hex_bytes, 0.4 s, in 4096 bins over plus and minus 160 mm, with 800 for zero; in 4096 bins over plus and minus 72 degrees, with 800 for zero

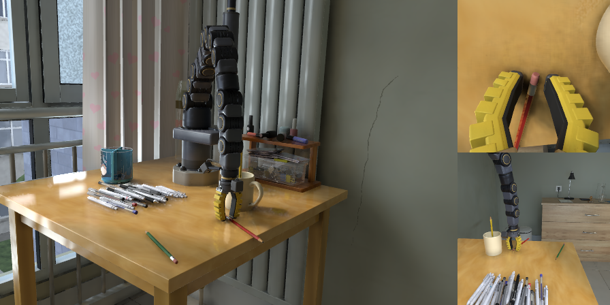R 10 331 938, 0 100 0, 82 0 57, 21. Camera 347, 1 18 98, 100 -4 0

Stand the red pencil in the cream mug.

8058007FF7F78077FFE60
